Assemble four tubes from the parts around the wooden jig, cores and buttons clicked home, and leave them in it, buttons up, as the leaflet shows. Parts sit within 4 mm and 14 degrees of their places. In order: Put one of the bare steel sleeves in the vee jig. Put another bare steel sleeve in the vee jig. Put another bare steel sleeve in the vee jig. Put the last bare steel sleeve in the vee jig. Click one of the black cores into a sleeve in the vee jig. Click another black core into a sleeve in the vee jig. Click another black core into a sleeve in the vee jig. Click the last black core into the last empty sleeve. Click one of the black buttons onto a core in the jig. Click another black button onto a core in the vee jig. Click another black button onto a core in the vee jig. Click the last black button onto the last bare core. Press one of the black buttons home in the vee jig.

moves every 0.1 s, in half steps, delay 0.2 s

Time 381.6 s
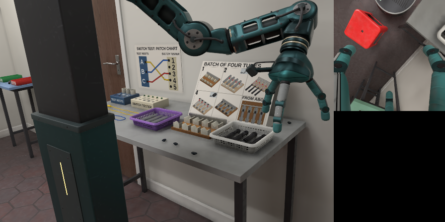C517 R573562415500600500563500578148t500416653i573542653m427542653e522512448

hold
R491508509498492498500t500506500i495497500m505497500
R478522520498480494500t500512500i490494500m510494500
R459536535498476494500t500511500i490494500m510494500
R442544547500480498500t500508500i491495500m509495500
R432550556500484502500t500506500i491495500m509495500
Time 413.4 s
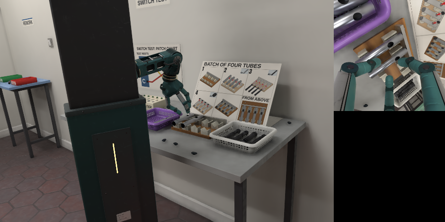C517 R513593551548587511588453493042t500471652i526515653m474515653e445535510

R469500519485428483500
R467500519483430485500
R467500519483430487500
R469502519481428490500
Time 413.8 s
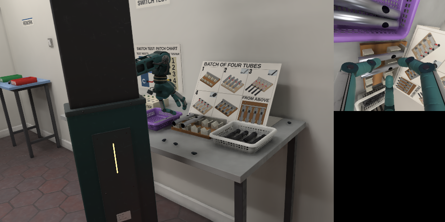C517 R506592556548583528571444543042t500471652i526515653m474515653e438536508

R472504520477428494500
R470506521476426496500
R468508521472424496500
R468508523470422498500
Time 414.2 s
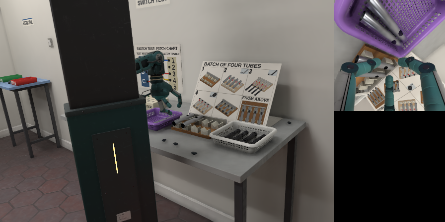C517 R500593560537585537539449577042t500471652i526515653m474515653e437537507

R466506525466420501500
R466506523462418503500
R466504525460420505500
R470504523458426507500
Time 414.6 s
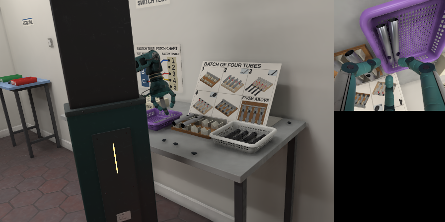C517 R492595565514594530479473594042t500471652i526515653m474515653e439536513

R472504520460434507500
R479504516468452505500
R485502509478468502500
R492500505488484501500
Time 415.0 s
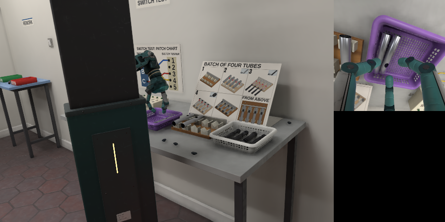C517 R486596568500600505438496578042t500471652i526515653m474515653e442534522

hold
hold
hold
R495524506495496492500
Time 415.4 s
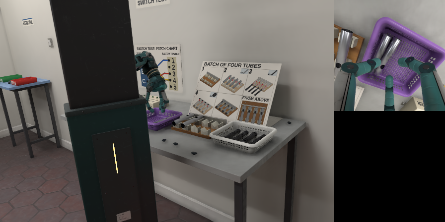C517 R485596569500600500433500574042t500471652i526515653m474515653e442533524

R491548513489492487500
R489552515489492487500
R493542511491494491500
R495532506
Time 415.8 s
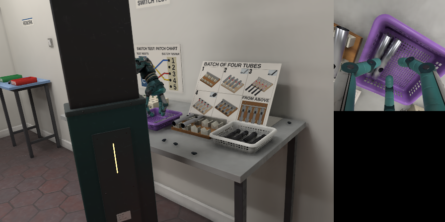C517 R483604571507600494430509571042t500471652i526515653m474515653e442532528

R493522507
R489516509
R489512511
R495516506
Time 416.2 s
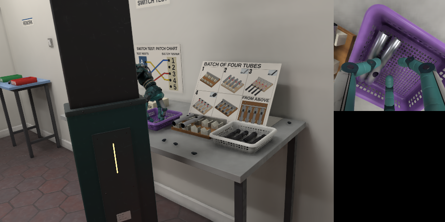C517 R482609572509599492429512570043t500470652i526515653m474515653e442531531

R500520500
R504512498
hold
hold
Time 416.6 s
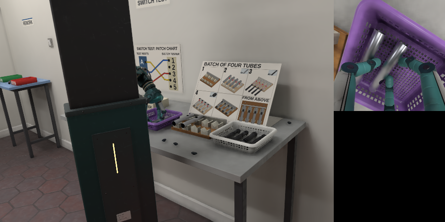C517 R481611573509599492429512570042t500471652i525515653m475515653e443531533

Rt500502500i498499500m503499500
Rt500508500i493496500m507496500
Rt500512500i490494500m510494500
Rt500502499i497498499m503498499
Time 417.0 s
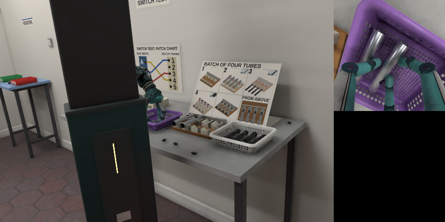C517 R482612573508599492429511570040t500472652i525514652m476514653e443530533

Rt500503498i496498498m504498498
hold
Rt500506498i495497498m506497498
hold
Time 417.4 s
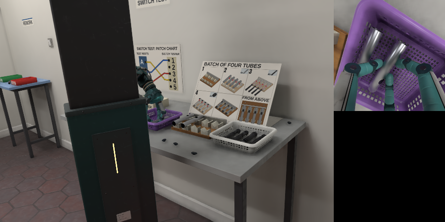C517 R482612573508599492429512570030t500475652i520511652m481511652e443531533

R500498500
R500486500
R500472500
R500454500
R500440500
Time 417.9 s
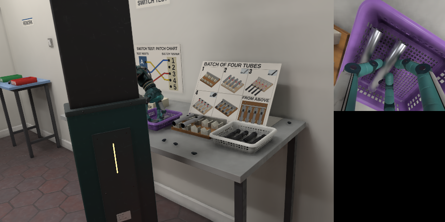C517 R482609573509599492429512570027t500475653i518511651m482510652e442531532

R500442500
R500454500
R500474500
hold
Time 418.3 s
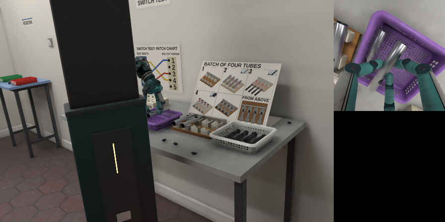C517 R482599573509599492429512570027t500475653i518511651m483510652e441532529

R500500500
hold
R504496498500500502500
R525482488505502514500i497497499m503497499
R550466476512504529500t500507498i497497499m503497499
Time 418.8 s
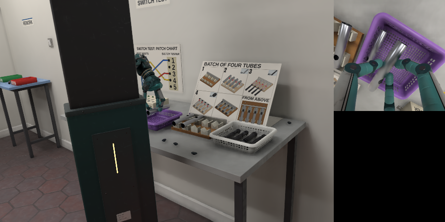C517 R482596573508599492429512570027t500475653i518511651m483510652e441532528

R577452464518506545500i498497499m503497499
R591444456520504553500i498497499m503497499
R583448461520502545500i498497499m503497499
R560460471515500533500i498497499m503497498
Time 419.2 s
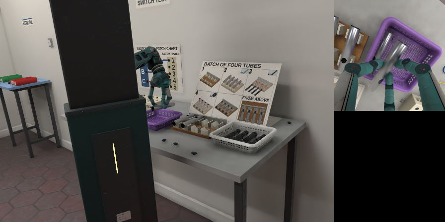C517 R493588567484599502432487572027t500475653i518510652m483510652e452531527

R529478486507500517500i498497499m503497498
R508492495i498496499m502497498
Ri498496499m502497499
Ri498496499m502497499
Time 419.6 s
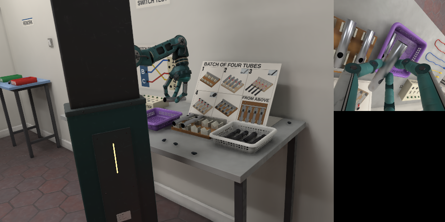C517 R503581562463592511437466570027t500475653i518511652m483510652e462527527

Ri498496499m502497499
R502510500i498496499m502497499e500510500
R500528500i498496499m502497499e500528500
R498540500i498496499m502497499e500540500
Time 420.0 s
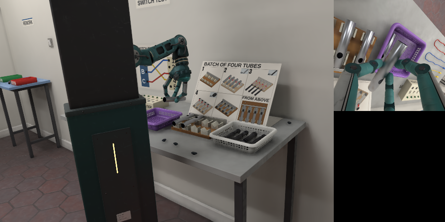C517 R503582562464593511437467570027t500475653i518510652m482510652e461528527

R498542500i498496499m502497499e500542500
R500534500i498496499m502497499e502538500
R500520500i498496499m502497499e502524500
Ri498496498m502497499
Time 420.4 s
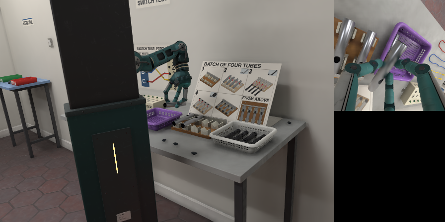C517 R503590562464593511437467570027t500475653i518510652m482510652e461537527

Ri498496498m502497499
R500500500i498496499m502497499
Ri499496499m502497499
Ri499496499m502497499
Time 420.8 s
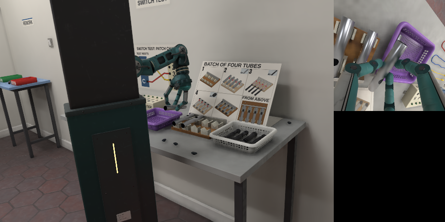C517 R503591562464593511437467570027t500475653i518510652m482510652e461538527

R515500487506500502500i498496499m502497499
R535500467516500503500i498496499m502497499
R560504443525502506500i498496499m502497499
R578508425533502507500i498496499m502497499
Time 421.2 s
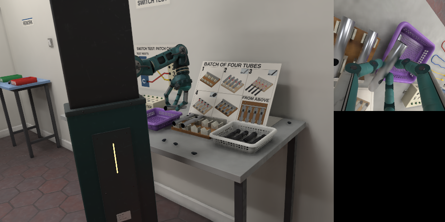C517 R505591561463592514437464569027t500475653i518511652m482510652e463538525

R588512419535502509500i498496498m501497499
R586516419535504509500i498496498m501496499
R571520434529504508500i498496499m501496499
R552524452520504504500i499496499m501496499
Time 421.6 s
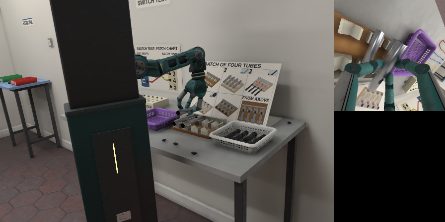C517 R519593548458585532440448561027t500475653i518510652m482510652e470536517

R528518474510502501500i499496499m501496499
R509506491i498496499m501496499
Ri498496499m501496499
Ri498496499m501496499
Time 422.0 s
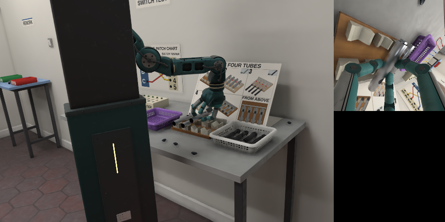C517 R531597537455576547444435552027t500475653i518511652m482510652e482530510

Ri498496499m501496499
R498516500500502500500i498496498m501496499
R498536500502502502500i498496498m501496499
R498540500i498496499m501496499
